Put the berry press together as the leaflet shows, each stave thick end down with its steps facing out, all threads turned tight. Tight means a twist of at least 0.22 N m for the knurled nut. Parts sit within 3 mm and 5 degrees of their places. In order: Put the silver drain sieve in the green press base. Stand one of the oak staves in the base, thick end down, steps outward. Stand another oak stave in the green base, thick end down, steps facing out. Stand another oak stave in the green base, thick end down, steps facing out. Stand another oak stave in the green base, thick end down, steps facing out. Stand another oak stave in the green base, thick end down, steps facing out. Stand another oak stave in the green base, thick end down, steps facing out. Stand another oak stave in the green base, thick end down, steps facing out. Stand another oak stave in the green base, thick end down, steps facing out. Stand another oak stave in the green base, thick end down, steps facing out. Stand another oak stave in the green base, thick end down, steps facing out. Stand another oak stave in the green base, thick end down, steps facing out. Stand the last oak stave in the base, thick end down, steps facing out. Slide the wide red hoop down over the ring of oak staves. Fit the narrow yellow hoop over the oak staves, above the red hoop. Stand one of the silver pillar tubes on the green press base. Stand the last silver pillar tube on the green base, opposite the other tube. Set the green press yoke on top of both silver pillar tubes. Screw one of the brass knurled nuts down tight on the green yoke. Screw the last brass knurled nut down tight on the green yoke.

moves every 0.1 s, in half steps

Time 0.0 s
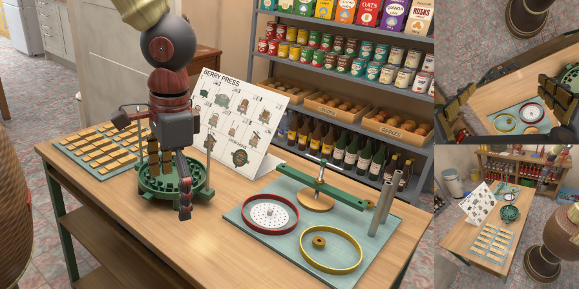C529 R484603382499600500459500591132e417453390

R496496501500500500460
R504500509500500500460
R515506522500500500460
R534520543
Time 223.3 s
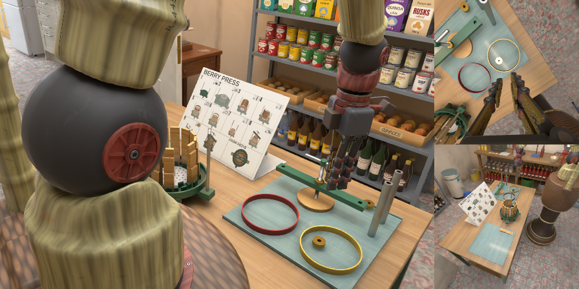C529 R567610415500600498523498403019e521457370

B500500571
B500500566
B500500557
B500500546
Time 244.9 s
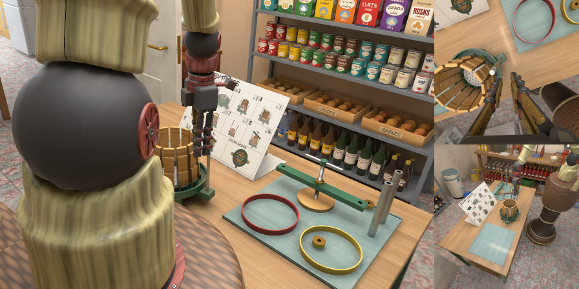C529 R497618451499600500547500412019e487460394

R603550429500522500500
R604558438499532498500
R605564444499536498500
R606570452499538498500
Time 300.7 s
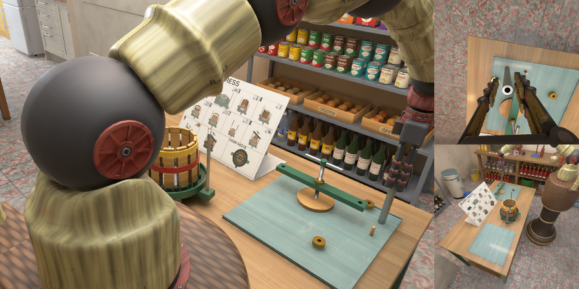C529 R627633446499600500448500414037e555507389

R495518498499500498472
hold
R496498500
hold
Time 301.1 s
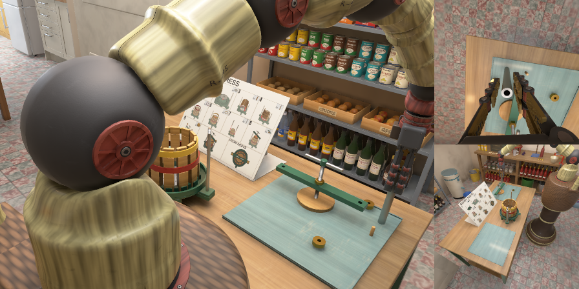C529 R626635446500600500448500414028e556509389

hold
hold
hold
hold
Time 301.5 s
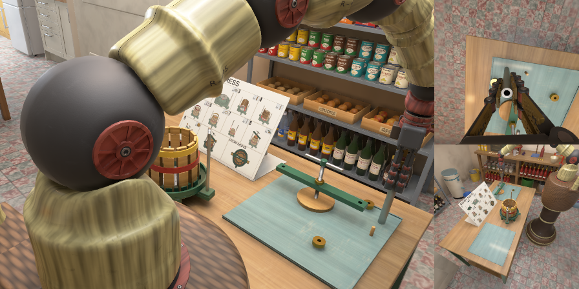C529 R626635446500600500448500414018e556509389

R497494499
R497484499
R497470499
R497456499
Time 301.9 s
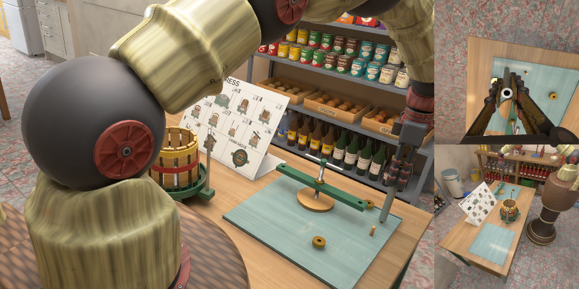C529 R627631446500600500448500414018e555507389

R491446499
R475438501
R455436505
R428428509
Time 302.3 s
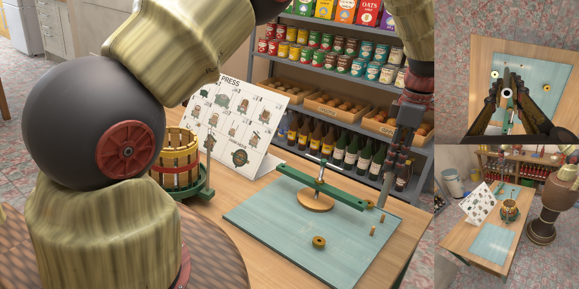C529 R620619447501600500448501414017e551496388

R408420512
R396416515
R392418515
R390422515
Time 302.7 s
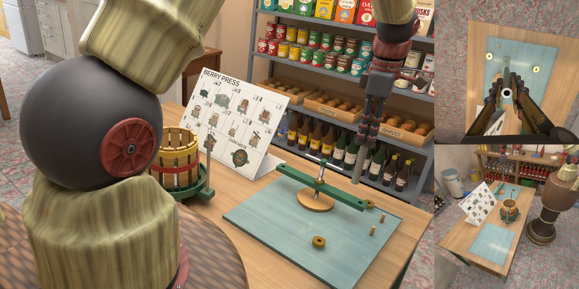C529 R598601450501600500448501414017e536476386

R391424517
R390426515
R388428516
R386430517
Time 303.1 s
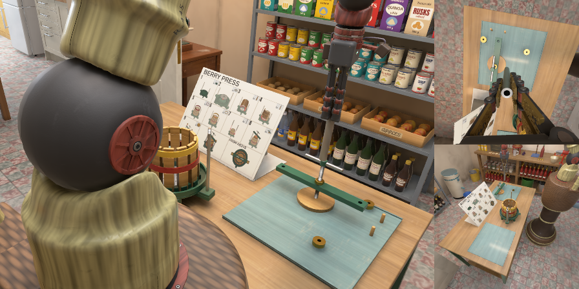C529 R574586454501600500448501414017e520461383

R386432515
R384438516
R382442516
R382446516
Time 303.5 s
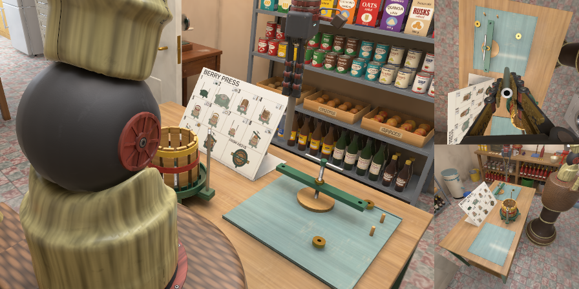C529 R548573458501600500448501414017e504451378

R379450515
R377456514
R375464515
R374476517
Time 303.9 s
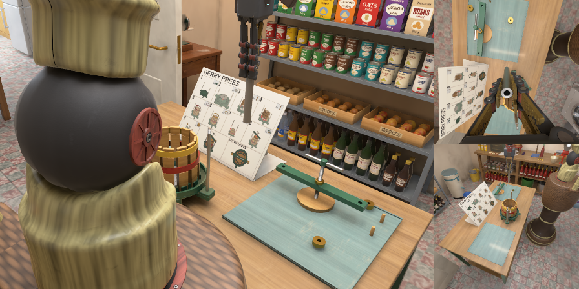C529 R521565461501600500448501414017e491445374

R375488517
R391500513
R411512509501500504500
R444516505
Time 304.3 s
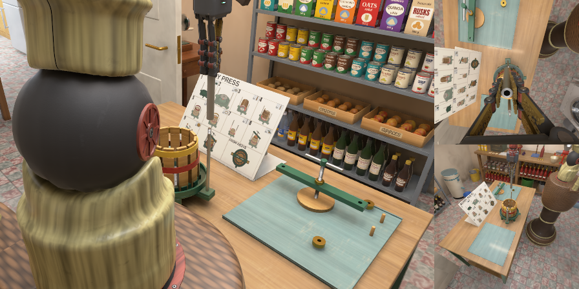C529 R499566464501600500448500414017e482444374

R472516500
R490510497
R499504498
R501500497
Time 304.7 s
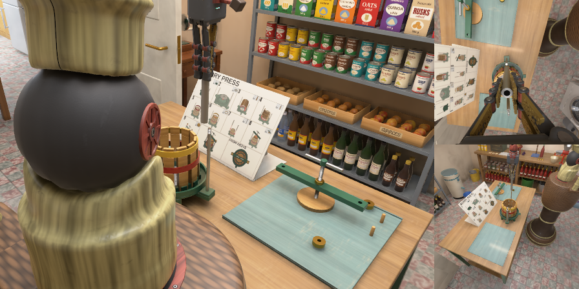C529 R497569465500600500448500414017e482444375

hold
Re501498519
hold
hold
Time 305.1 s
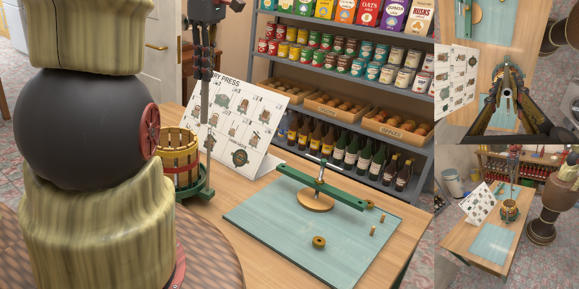C529 R497569465500600500448500414017e482444375

hold
R504498494
R508500493
R510500492
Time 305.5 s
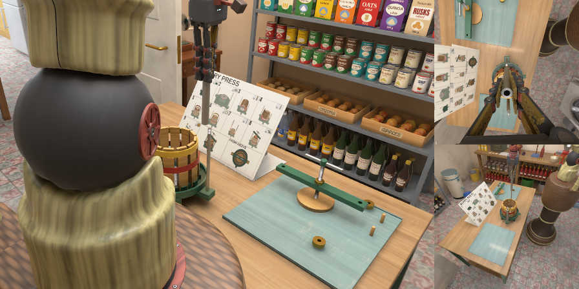C529 R498570464500600500448500414017e482444375

R510500492
R510500492
R509500490
R509500490
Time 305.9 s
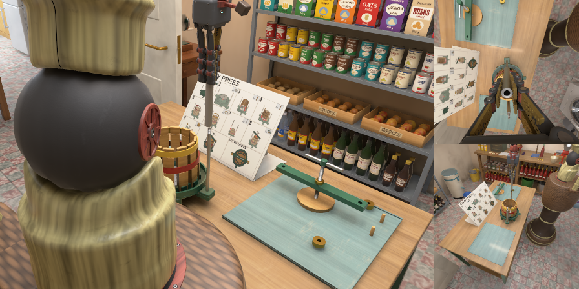C529 R500571463500600500448500414017e483444375

R506502493
R503504497
R501506497
R501506497
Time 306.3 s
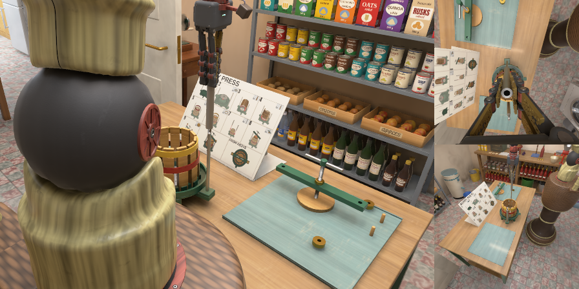C529 R500572463500600500448500414017e483444376

R500508496
R500512496
R500496496
hold
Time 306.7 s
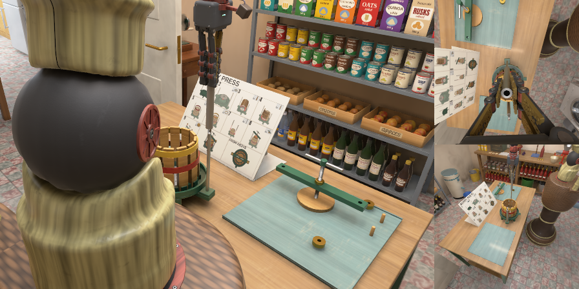C529 R500572463500600500448500414017e483445376

hold
hold
hold
hold
